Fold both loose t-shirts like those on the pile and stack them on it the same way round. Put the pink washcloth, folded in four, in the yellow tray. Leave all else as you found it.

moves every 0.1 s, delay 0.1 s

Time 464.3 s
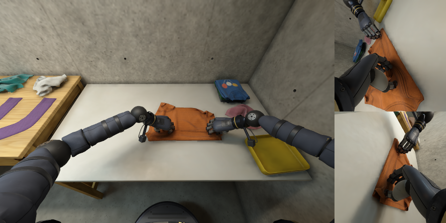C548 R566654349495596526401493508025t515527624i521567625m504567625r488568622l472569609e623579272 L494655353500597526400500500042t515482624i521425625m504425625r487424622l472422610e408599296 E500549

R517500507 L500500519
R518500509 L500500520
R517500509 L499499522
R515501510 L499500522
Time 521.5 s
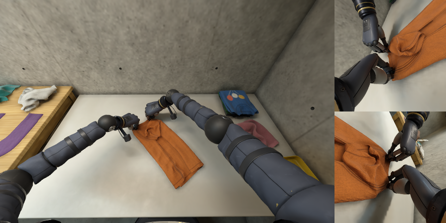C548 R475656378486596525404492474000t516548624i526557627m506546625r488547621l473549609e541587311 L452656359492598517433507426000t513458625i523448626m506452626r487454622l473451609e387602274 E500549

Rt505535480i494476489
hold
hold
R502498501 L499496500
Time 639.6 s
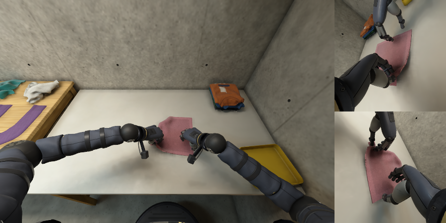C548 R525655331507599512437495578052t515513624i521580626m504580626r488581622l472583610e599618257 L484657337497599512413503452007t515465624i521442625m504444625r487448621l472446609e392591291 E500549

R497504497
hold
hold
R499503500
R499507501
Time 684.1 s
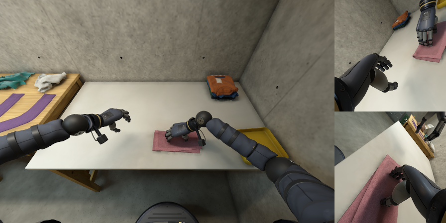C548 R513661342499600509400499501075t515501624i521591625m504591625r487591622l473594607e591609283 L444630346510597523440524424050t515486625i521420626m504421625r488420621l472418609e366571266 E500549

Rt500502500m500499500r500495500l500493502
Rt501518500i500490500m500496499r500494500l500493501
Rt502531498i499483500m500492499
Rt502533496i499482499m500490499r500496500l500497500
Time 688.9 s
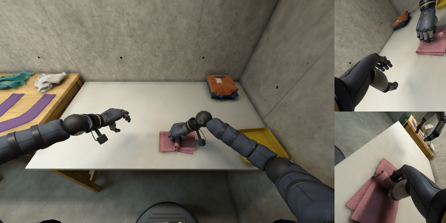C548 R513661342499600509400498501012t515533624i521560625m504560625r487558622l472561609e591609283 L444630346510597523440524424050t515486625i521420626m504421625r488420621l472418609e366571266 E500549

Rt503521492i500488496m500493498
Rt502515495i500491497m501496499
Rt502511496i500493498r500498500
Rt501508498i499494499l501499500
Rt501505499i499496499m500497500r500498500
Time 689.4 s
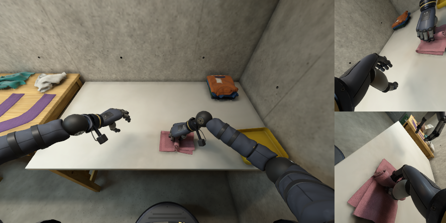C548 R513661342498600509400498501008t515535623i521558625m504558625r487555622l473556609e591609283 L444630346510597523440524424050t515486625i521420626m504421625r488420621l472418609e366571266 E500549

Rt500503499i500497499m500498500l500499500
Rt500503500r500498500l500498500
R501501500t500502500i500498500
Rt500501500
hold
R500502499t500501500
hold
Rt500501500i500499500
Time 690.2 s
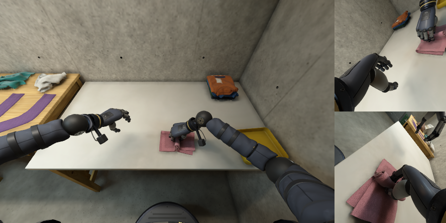C548 R513661342499600509400498501010t515533624i521558626m504558625r487553622l473554609e591609283 L444630346510597523440524424050t515486625i521420626m504421625r488420621l472418609e366571266 E500549

Rr500499500
Rm500499500
hold
R501501500l500499500
R501499500
R501496500499500500500
R501493500r500499500
R500491500499500500500
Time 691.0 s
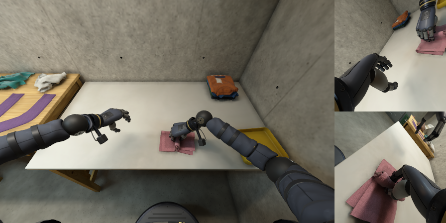C548 R513660341499600508400499501011t515532625i521558626m504558626r487553622l472553609e592608283 L444630346510597523440524424050t515486625i521420626m504421625r488420621l472418609e366571266 E500549

R500489500
R500488500499500500500
R500486500
R500485500499500501500
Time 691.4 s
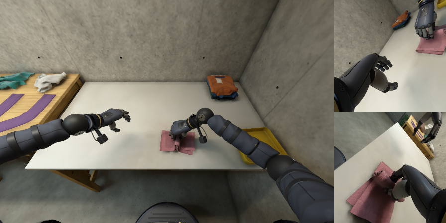C548 R513655341499600507400499501011t515532625i521558626m504558626r487552622l472553609e593607284 L444630346510597523440524424050t515486625i521420626m504421625r488420621l472418609e366571266 E500549

R501482500499500501500
R501480501499501500500
R501480501498501500500
R501480501498501501500
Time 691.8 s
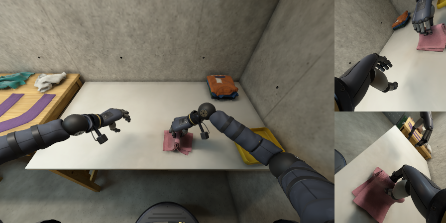C548 R513647342498600506400498502011t515532625i521558626m504558626r487552622l473553609e594604286 L444630346510597523440524424050t515486625i521420626m504421625r488420621l472418609e366571266 E500549

R502480501499502501500
R502481501499502501500
R503483501499503501500
R504484502499504501500
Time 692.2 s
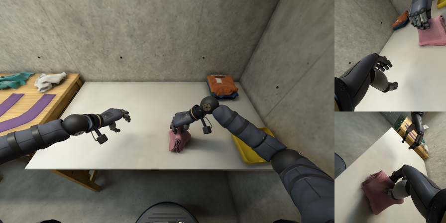C548 R514639342497600504400496505011t515532625i521558626m504558626r487552622l473553609e595602287 L444630346510597523440524424050t515486625i521420626m504421625r488420621l472418609e366571266 E500549

R504484502499506502500
R505484502499508502500
R507486503499509503500
R508486503499510503500
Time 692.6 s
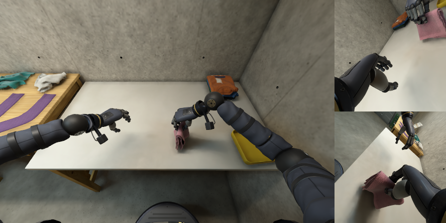C548 R516632343494600503401494515011t515532625i521558626m504558626r487552622l473553609e598600286 L444630346510597523440524424050t515486625i521420626m504421625r488420621l472418609e366571265 E500549

R509487503499512503500
R509488504500512503500
R505493502500507502500
hold
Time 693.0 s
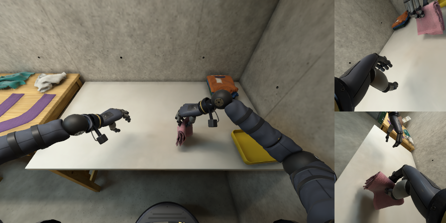C548 R519627344490599503405490531011t515532625i521558626m504558626r487552622l472553609e602600284 L444630346510597523440524424050t515486625i521420626m504421625r488420621l472418609e366571266 E500549

hold
hold
hold
hold
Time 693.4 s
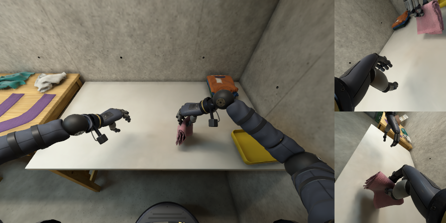C548 R519626344490599503406490531011t515532625i521558626m504558626r487552622l473553609e602600283 L444630346510597523440524424050t515486625i521420626m504421625r488420621l472418609e366571265 E500549

hold
hold
hold
hold
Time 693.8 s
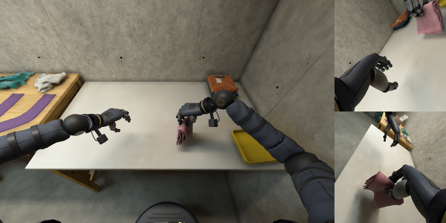C548 R519626344490599503406490531011t515532625i521558626m504558626r487552622l473553609e602600284 L444630346510597523440524424050t515486625i521420626m504421625r488420621l472418609e366571265 E500549

hold
hold
hold
hold
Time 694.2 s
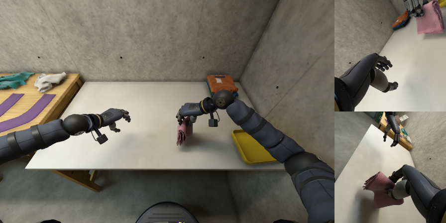C548 R519626344490599503406490531011t515532625i521558626m504558626r487552622l472553609e602600284 L444630346510597523440524424050t515486625i521420626m504421625r488420621l472418609e366571266 E500549

hold
B500500499
B501500490
B502500474
R501500500500501500500 L501500501 B504500456
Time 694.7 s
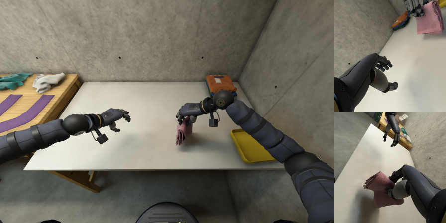C548 R520626344490599503406490531011t515532625i521558626m504558626r487552622l472553609e602600284 L444630346510597523440525424050t515486625i521420626m504421625r488420621l472418609e367571266 E500549

R503500500 L503500501 B505500444
B505500437
B505500437
B505500443
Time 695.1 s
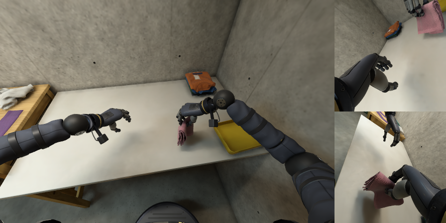C548 R520626344490599503406490532011t514532625i521558626m504558626r487552622l472553609e602600283 L445630346510597523440524424050t515486625i521420626m504421625r488420621l472418609e366571266 E500549

B504500455
B502500471
hold
R498499500 L498499499
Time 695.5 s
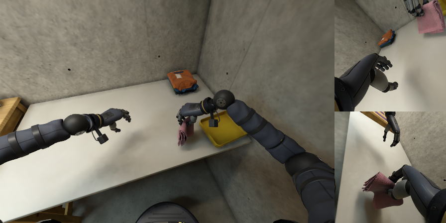C548 R519626344490599503406489532011t514532625i521558626m504558626r487552622l473553609e602600283 L444630346510597523440524424050t515486625i521420626m504421625r488420621l472418609e366571266 E500549

hold
hold
hold
hold
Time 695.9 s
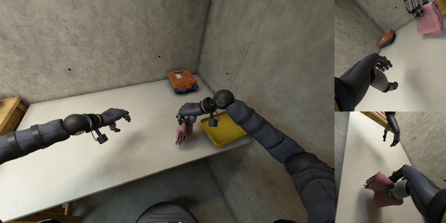C548 R519626344490599503406490532011t514532625i521558626m504558626r487552622l473553609e602600283 L444630346510597523440524424050t515486625i521420626m504421625r488420621l472418609e366571266 E500549

hold
L499500499
hold
hold
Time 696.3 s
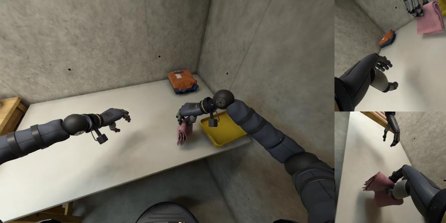C548 R519626344490599503406490532011t514532625i521558626m504558626r487552622l473553609e602600284 L444630346510597523440524424050t515486625i521420626m504421625r488420621l472418609e366571265 E500549

hold
hold
Re495506498
Re488515495
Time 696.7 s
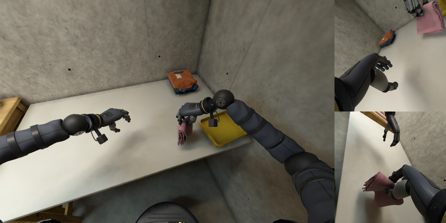C548 R519626344490599503406489532011t514532625i521558626m504558626r487552622l473553609e601601283 L444630346510597523440524424050t515486625i521420626m504421625r488420621l472418609e366571265 E500549

Re483520493
Re481521493
Re483517495
hold
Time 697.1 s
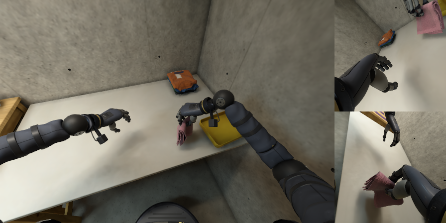C548 R519626344490599503406489532011t514532625i521558626m504558626r487552622l473553609e594609280 L444630346510597523440524424050t515486625i521420626m504421625r488420621l472418609e366571265 E500549

hold
hold
hold
hold
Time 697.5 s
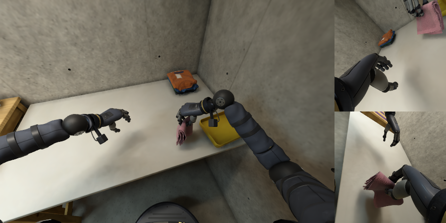C548 R519626344490599503406490532011t514532625i521558626m504558626r487552622l473553609e593609280 L444630346510597523440524424050t515486625i521420626m504421625r488420621l472418609e366571265 E500549

hold
R508496511499505497500
R516493522497509493500
R519492526497510492500
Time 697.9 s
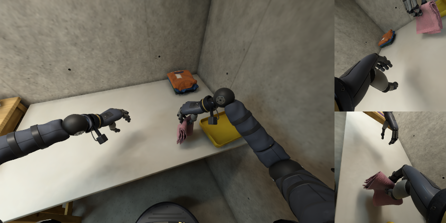C548 R523625349495600502408495538011t514532625i521558626m504558626r487552622l473553609e593607284 L444630346510597523440524424050t515486625i521420626m504421625r488420621l472418609e366571266 E500549

R519493525497511492500m500498500
R520493522496511493500
R521494518496511493500i500498500
R522496515496510493500r500499500
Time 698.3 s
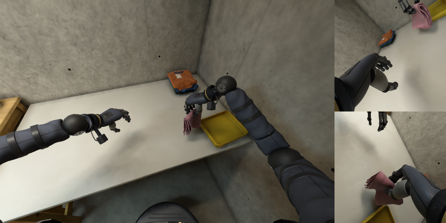C548 R532622358506600496415507553011t514531625i521558626m504557626r487552622l473553609e593601290 L444630346510597523440524424050t515486625i521420626m504421625r488420621l472418609e366571265 E500549

R523497513496510493500t501503499
R523498511496511494500i500498499l500499500
R524500509496511494500
R525500508496510494500
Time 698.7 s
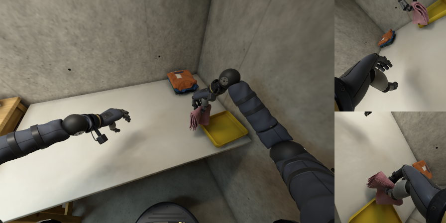C548 R543621363514598488426518564011t514531625i521557626m504557626r487551622l472553609e594597292 L444630346510597523440524424050t515486625i521420626m504421625r488420621l472418609e366571265 E500549

R525500507495510495500t501504500
R525500505495510495500
R525500504495510495500
R526500502495511495500i500498500m500498499r501499499
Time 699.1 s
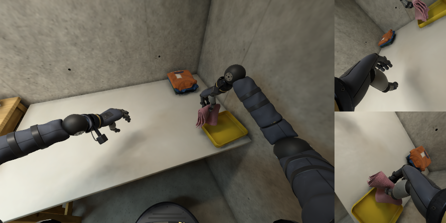C548 R554622365518596478438529573011t514532625i521557626m504557626r487551622l472552609e596594294 L444630346510597523440524424050t515486625i521420626m504421625r488420621l472418609e366571265 E500549

R525499500496510496500
R516500499498506497500t501504499l500499500
R505500500499502499500r500499500
hold
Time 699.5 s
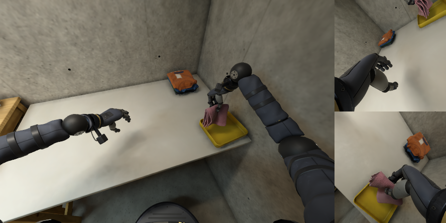C548 R561622365519594472447534577010t514531625i521557626m504557626r488551621l472552609e598593293 L444630346510597523440524424050t515486625i521420626m504421625r488420621l472418609e366571266 E500549

R499499500i500498499
hold
Rt501505499
hold
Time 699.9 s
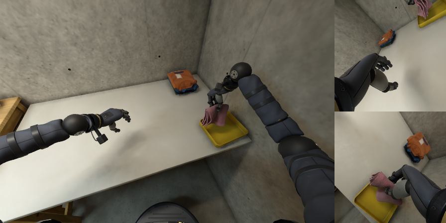C548 R561621365519594472446534577010t514532625i521557626m504557626r488550622l472551609e598593293 L444630346510597523440524424050t515486625i521420626m504421625r488420621l472418609e366571265 E500549

hold
hold
hold
hold
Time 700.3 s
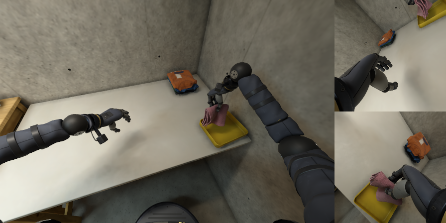C548 R561621365519594472446534577010t514532625i521557626m504557626r488550622l472551609e598593293 L444630346510597523440524424050t515486625i521420626m504421625r488420621l472418609e366571265 E500549

hold
hold
hold
hold
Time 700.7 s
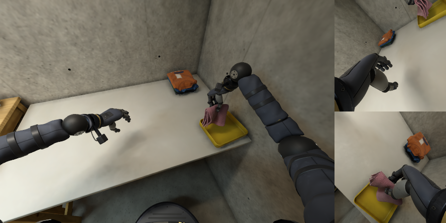C548 R561621365519594472446534577010t514532625i521557626m504557626r488550622l472551609e598593293 L444630346510597523440524424050t515486625i521420626m504421625r488420621l472418609e366571265 E500549

hold
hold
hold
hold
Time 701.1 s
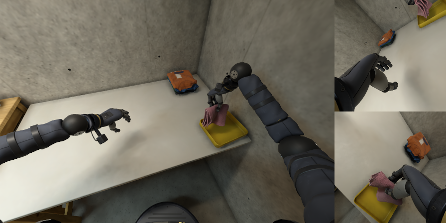C548 R561621365519594472446534577010t514532625i521557626m504557626r488550622l472551609e598593293 L444630346510597523440524424050t515486625i521420626m504421625r488420621l472418609e366571265 E500549

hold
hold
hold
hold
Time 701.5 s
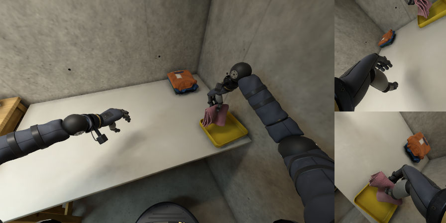C548 R561621365519594472446534577010t514532625i521557626m504557626r488550622l472551609e598593293 L444630346510597523440524424050t515486625i521420626m504421625r488420621l472418609e366571265 E500549

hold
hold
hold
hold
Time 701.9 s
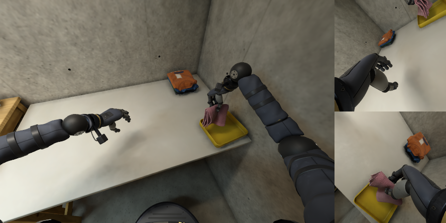C548 R561621365519594472446534577010t514532625i521557626m504557626r488550622l472551609e598593293 L444630346510597523440524424050t515486625i521420626m504421625r488420621l472418609e366571265 E500549

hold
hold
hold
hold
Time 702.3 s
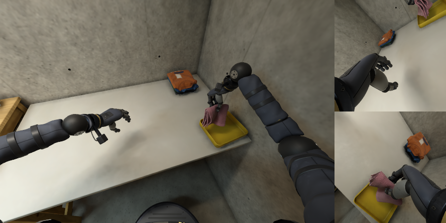C548 R561621365519594472446534577010t514532625i521557626m504557626r488550622l472551609e598593293 L444630346510597523440524424050t515486625i521420626m504421625r488420621l472418609e366571265 E500549

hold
R506501491503501502500
R511501482505501504500
R514501478506501504500
R514500478506502504500
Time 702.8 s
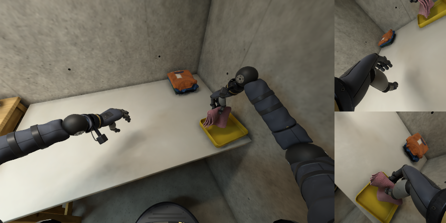C548 R564622359515596478446527580010t514532625i521557626m504557626r488550622l472551609e605595285 L444630346510597523440524424050t515486625i521420626m504421625r488420621l472418609e366571265 E500549

R514501479506502505500
R512501481506501504500
R507500488504501502500
hold
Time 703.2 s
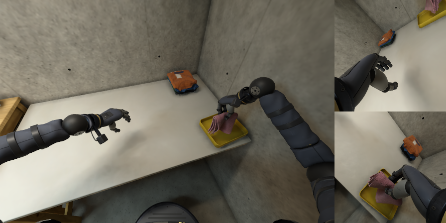C548 R569622352510598486447517583010t514532625i521557626m504557626r488550622l472551609e612597273 L444630346510597523440524424050t515486625i521420626m504421625r488420621l472418609e366571266 E500549

R500500499
hold
R500500500
Re496504501
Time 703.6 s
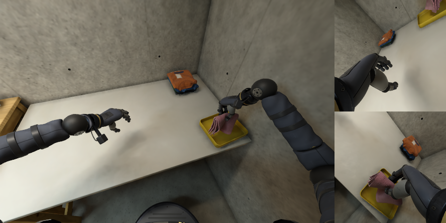C548 R569622351510598486447517583010t514532625i521557626m504557626r488550622l472551609e613597273 L444630346510597523440524424050t515486625i521420626m504421625r488420621l472418609e366571265 E500549

Re489512501
Re483519501
Re479521502
Re478520502
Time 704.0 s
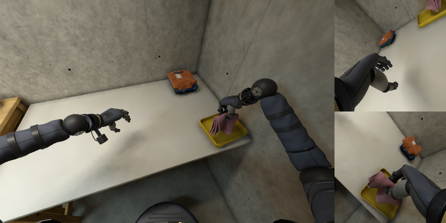C548 R569622351510598486447517583010t514532625i521557626m504557626r488550622l472551609e606604274 L444630346510597523440524424050t515486625i521420626m504421625r488420621l472418609e366571265 E500549

hold
hold
R501500500500500500500
hold
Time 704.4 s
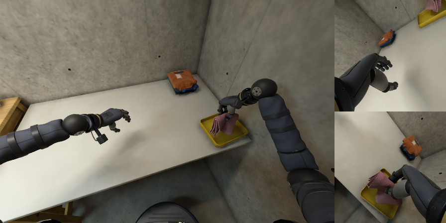C548 R569622351510598485447517583010t514532625i521557626m504557626r488550622l472551609e603607274 L444630346510597523440524424050t515486625i521420626m504421625r488420621l472418609e366571265 E500549

hold
hold
hold
R500499500
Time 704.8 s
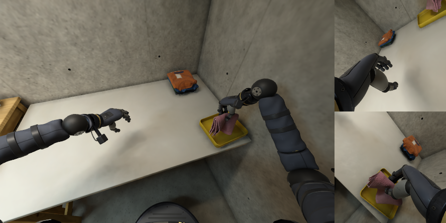C548 R569622351510598485447517583010t514532625i521557626m504557626r488550622l472551609e603606274 L444630346510597523440524424050t515486625i521420626m504421625r488420621l472418609e366571265 E500549

hold
hold
R511500489501500501500e506503487
R522501478
